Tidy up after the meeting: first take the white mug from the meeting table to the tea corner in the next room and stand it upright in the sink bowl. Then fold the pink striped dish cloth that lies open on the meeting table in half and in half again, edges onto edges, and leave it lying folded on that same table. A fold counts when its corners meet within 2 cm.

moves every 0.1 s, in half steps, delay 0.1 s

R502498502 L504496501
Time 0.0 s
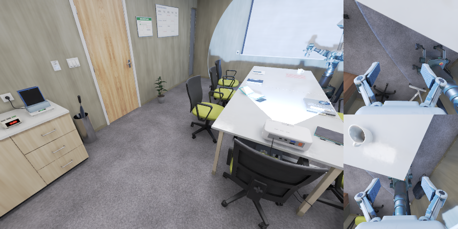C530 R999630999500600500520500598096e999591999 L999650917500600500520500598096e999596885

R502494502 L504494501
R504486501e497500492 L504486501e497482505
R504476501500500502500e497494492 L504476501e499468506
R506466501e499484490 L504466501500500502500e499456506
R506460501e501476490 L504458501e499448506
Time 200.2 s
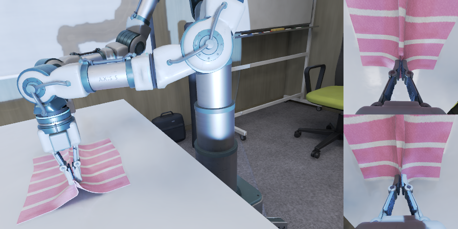C521 R411567405500600500411500455002e459503469 L435566353500600500589500545002e515505361

R486444488 L486444488
R482432487 L483434485
R480428486 L481428484
R479428485 L479428485498500499500
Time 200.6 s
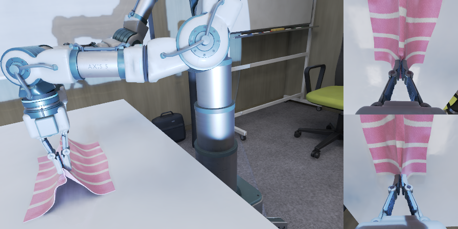C521 R408557403500600500411500455002e456501468 L432555351500600500589500545002e512502358

R477434484 L475434483
R473444482 L472444484
R472456484 L472456484499500502500
R480472490497500505500 L481474488497500505500
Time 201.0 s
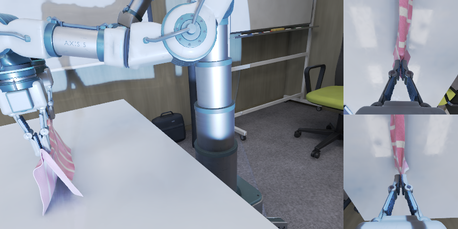C521 R403543399500600500411500455002e450496464 L427542347500600499589500545002e506498356

R495490497495500511500 L495490497496500509500
R516510508492500516500 L516510508493500514500
R536524518490500520500 L534524517490500520500
R546532525488500523500 L547532523488500523500
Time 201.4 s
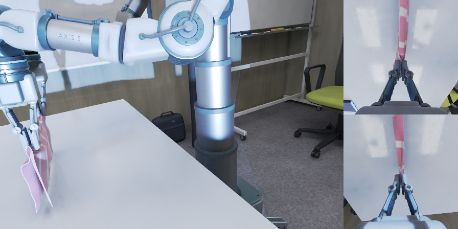C521 R401541398494600497411493455002e451497465 L425540346494600496589507545002e508498355

R552536526488500525500 L552536526487500527500
R554538527488500525500 L554538527487500527500
R554540527487500527500 L554538527487500527500e598536524
R551540528487500527500 L552538526487500527500
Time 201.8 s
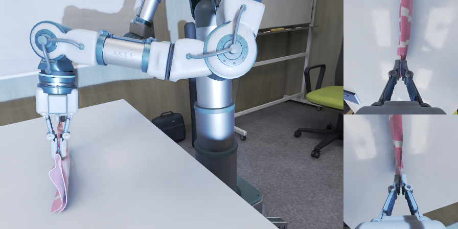C521 R411549403476596488414473457002e463506480 L435548351476596487586527544002e528509358

R550538525487500527500 L550538525487500527500
R548538524488500525500 L548538524488500525500
R547538523488500525500 L547538523486500524500
R543538521488500525500 L543538521486500524500
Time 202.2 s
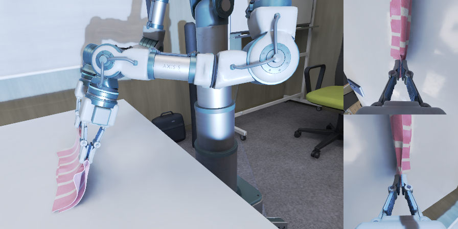C521 R420557408460589480420455460002e476511494 L444555356460589479580545541002e548514363

R543538521488500523500 L543538521488500523500
R543536521489498521500 L544536524489500521500
R543534521489498521500 L544532524489500521500
R542526523491500518500 L545526522491500518500
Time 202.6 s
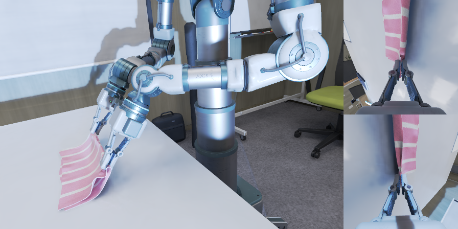C521 R431566413444578471430437465002e489512503 L455565361444578471569563535002e564514368

R542518523493500514500 L543520521493500514500
R541514520495500511500 L539512520495500511500
R536510518496500509500 L536508518496500509500
R527506513 L527504513496500507500
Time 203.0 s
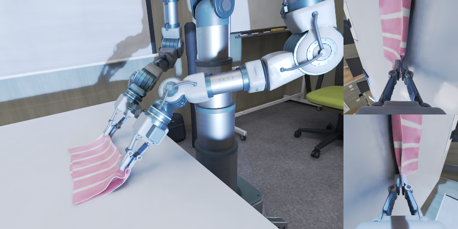C521 R440572418436570467438428468002e499512509 L464570366436569467562572532002e575512374

R516502508498500504500 L518504509
R509500504
hold
hold
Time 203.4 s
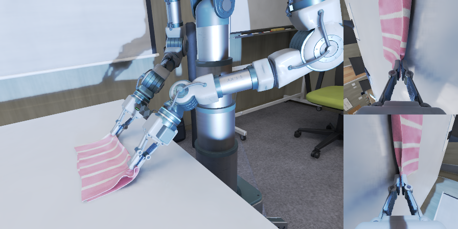C521 R444573420434567466440426469002e503511511 L468571368434567466560574531002e579511376

L502496501
hold
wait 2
R500498500500500500510 L502498501500500500510
R502498501500500500505 L502498501500500500505
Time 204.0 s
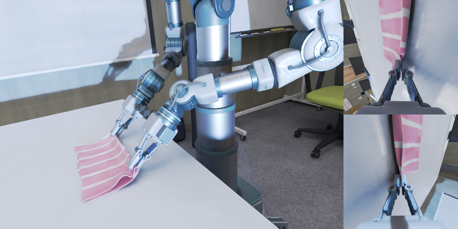C521 R444573420434567466440426469002e503511511 L468571368434567466560574531002e579511376

R502496501500502500508 L502498501499500502509
R504496502 L504496502
R505496503499500502514 L505494503500500500510
R507494504 L508492502
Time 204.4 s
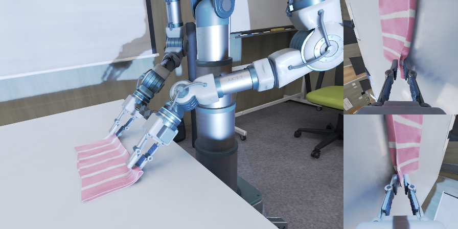C521 R444573420434567467440426470015e504511510 L468571368434567466559575530015e580511377

R511490505 L511492505
R521486511 L520486510
R532480516 L530480515
R537474516501500498500 L538476519
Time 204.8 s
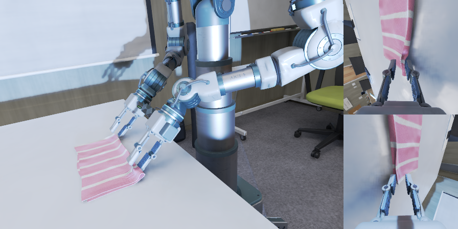C521 R445571421434567466440426470024e506510512 L469570369434567466560574530024e582510377

R538472517 L538472519501500498500
R532468516504500491500 L530466515504500491500
R525464512511500483500 L523462512509500482500
R518460509514500476500 L518460509512498475500
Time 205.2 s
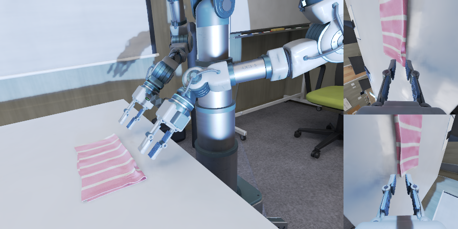C521 R454565425436569467438428469024e510508517 L478564373436569467562572532024e589507377

R515456505514500471500 L515458505514498471500
R515454505515500470500 L513454506515500470500
R514456507515500470500 L513454506515500470500
R513462506512500475500 L511462505512500475500
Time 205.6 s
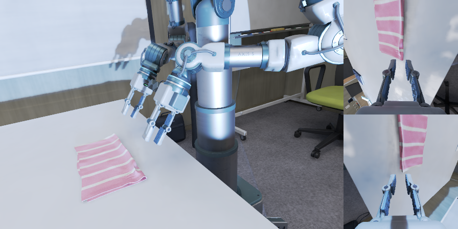C521 R457557427451584475425445462024e506509517 L482555375451583474574555538024e587508375

R510472503509500482500 L507472504510500480500
R506484501505500489500 L504484502505500489500
hold
L502496501
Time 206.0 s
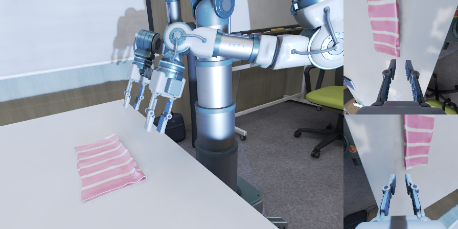C521 R459551428463591481419458459024e503510514 L483549376463591481581542542024e582510374

hold
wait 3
R500498500
hold
hold
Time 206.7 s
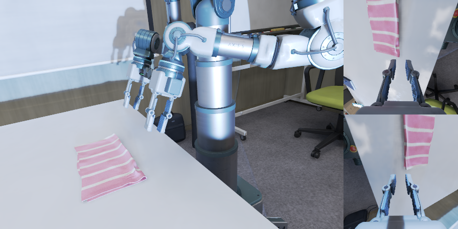C521 R459551428464591481418459459024e503510514 L483549376464591481581541542024e581510374

R497496496500506496500 L489498499502506496500
R493496492500514491506 L478498496502514492506
R488498483498524486500 L460500491503526486500
R483498476496534480508 L444502488505538480510
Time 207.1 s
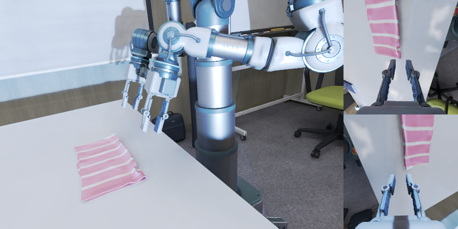C521 R458551427467593483414463465030e503511511 L480549375466593484585537536030e578511373

R477496471495544475500e512518417 L428502484506546474500e385512454
R474496467495552470506 L416500480506554470505e365504453
R475496465495554469500 L413498481508556470500
R477496466495554470505 L415498482507556472506
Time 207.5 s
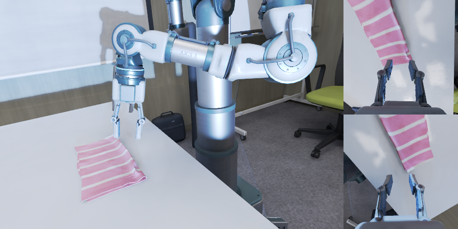C521 R453551420481598489402481498041e505515494 L464550372482598497598518503041e554514363

R483498462494556477500 L419498491505558476500
R489500459493558483506 L426500501505560480506
R496504453491560491500 L437504515504560487500
R503508448492562498507 L442506527504562493506
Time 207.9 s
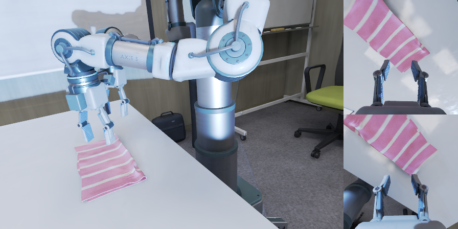C521 R449551411493599489408498539053e506515475 L446551370501600505592501461053e527508355

R510510445494562504500e517492457 L446508533502564496500
R512508445493562505506e496496480 L449508535503562499506
R511508452493556505500e485498490 L454508535504556500500
R508508457493548505500e483498489 L461506530504548500500
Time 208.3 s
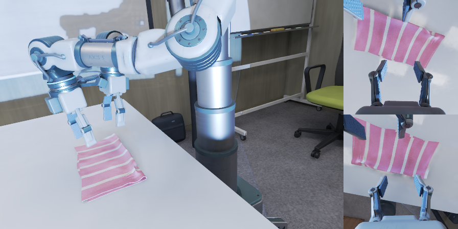C521 R451554399487599490435499576066e509513466 L434554377507600505565499424066e510500356

R508506470496534504500e487500491 L472504520502534501500
R506500483496522503500e490500493 L484500514500520500500
R504498493497510501500 L494498508500510500500
hold
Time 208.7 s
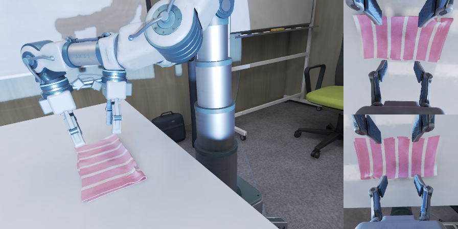C521 R452555393482598491453500588066e507513464 L429555381510599505547500412066e502495359

hold
hold
hold
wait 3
R505510503 L504508502
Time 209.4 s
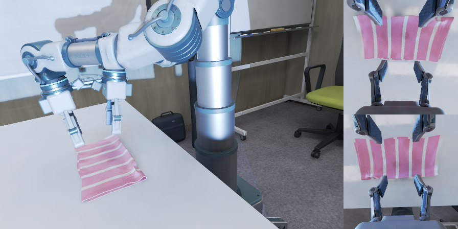C521 R452555393482598490454500589066e507513464 L429555381509599505546500411066e501495359

R510528503 L505522503
R514548503 L508542502
R515562501 L510556503
R511566501 L508562502501500503500
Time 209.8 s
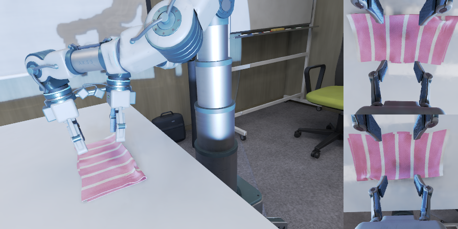C521 R454563393482598491454500589066e508513465 L430562381510599505546500411066e502496360

R506560501 L505556503
R504548502 L504546502
R501534503 L502532501
R501520503 L499518502
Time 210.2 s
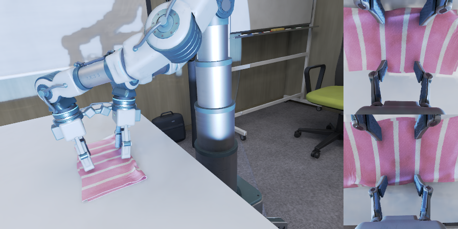C521 R455576393482598491454500589066e508513466 L431574381509599505546501411066e501497364

R503514504 L502510501
R503516504 L502508501
hold
hold
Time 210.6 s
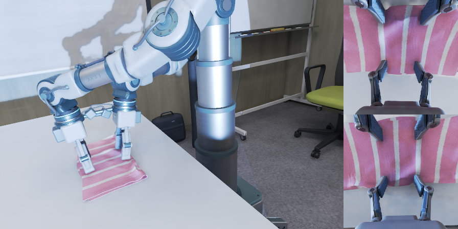C521 R455576393481598490454500589067e507513465 L430575381508600504546500411066e500496365

hold
hold
R503508504501500498490 L503506499501500498490
R503502504501500498490 L503502499501500498490
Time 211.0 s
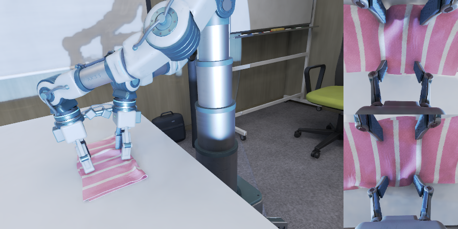C521 R455576393481598490454500589066e507513465 L430575381508600504546500411066e500496365

R503502504500500500490 L503500499503502499490
R503502504500500500490 L503502499502502501490
R503502504500500500490 L504502500502500501490
R503504504500500500490 L504504500501500498490
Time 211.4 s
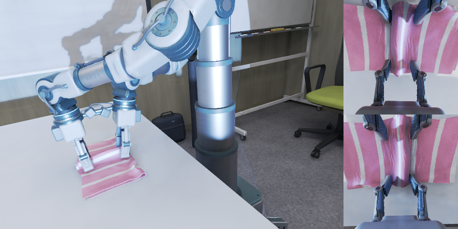C521 R455575393481598490454500589048e508513465 L430574381508600504546500411047e500496365

R503504504501500498490 L504504500501500498490
R503506504501500498490 L504506502500500500490
R503506504500500500490 L504506502502500501490
R503508504500500500490 L504506500503500499490
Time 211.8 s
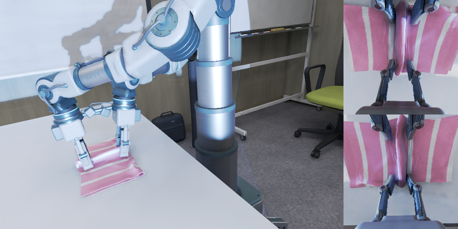C521 R455575393481598490455501589030e508513465 L430574381508600504546500411028e500496365

R503508504501500498490
hold
hold
R503508504500500500490 L504506502501500498490
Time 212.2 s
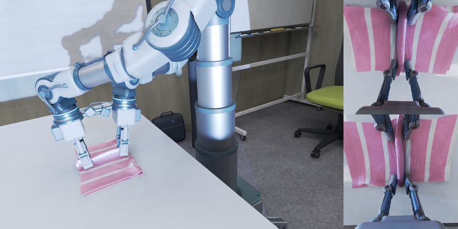C521 R455574393481598490455500589020e508513465 L430574381508600505546500411021e500496364

R503508504500500500490 L504508502501500498490
R504508502501500498494 L503506499500500500495
L503506499
R504508502
